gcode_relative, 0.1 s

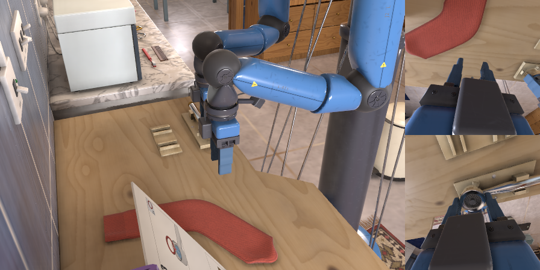R 326 -71 56, 0 0 -100, -4 -100 0, 59. L 366 163 100, 0 0 -100, 0 -100 0, 43. Base. Camera 586 830 636, -22 -81 -55, -96 27 -2

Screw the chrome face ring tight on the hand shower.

T1 G91 G1 X-0.6 Y0.7 Z-0.1 A0.0 B0.0 C-11.8 S53.6
